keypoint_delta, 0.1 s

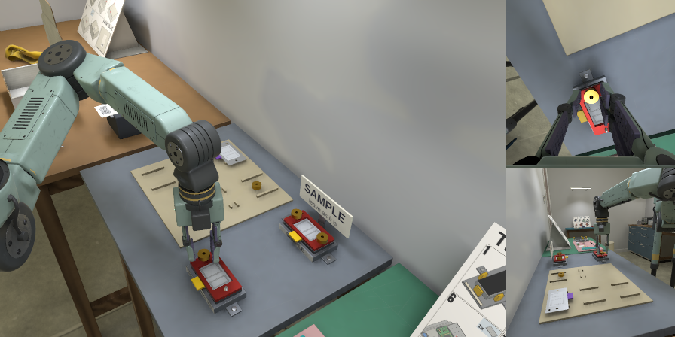R -93 618 566, 0 100 0, 98 0 20, 32. Base. Camera 673, 1 59 80, 100 -1 0

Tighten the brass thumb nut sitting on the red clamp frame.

R500500501519500494483500503 B500500500
